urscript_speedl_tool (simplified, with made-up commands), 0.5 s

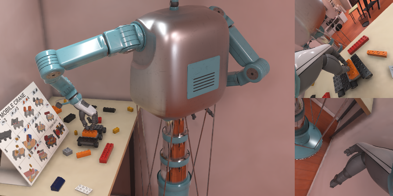R 292 994 1750, 41 91 -4, -78 38 50, 96, tips 15 -12 123, 21 106 124, 4 106 125. L -276 900 1484, 0 100 0, -98 0 17, 0, tips 15 -37 124, 16 -56 125, 6 -44 74. Base. Camera 982, 0 45 89, 100 1 0

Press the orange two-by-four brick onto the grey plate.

right: speedl(in_tool([0.000, 0.000, 0.000, 0.00, 0.00, 0.00]), a=5)
right: rq_move(0)
right: set_thumb([0.000, 0.000, 0.000])
right: set_index([0.000, 0.000, 0.000])
right: set_middle([0.000, 0.000, 0.000])
left: speedl(in_tool([0.000, 0.009, 0.045, 0.00, 0.00, 0.00]), a=5)
left: rq_move(255)
left: set_thumb([0.000, 0.000, 0.000])
left: set_index([0.000, 0.000, 0.000])
left: set_middle([0.000, 0.000, 0.000])
set_base([0.000, 0.000, 0.000])
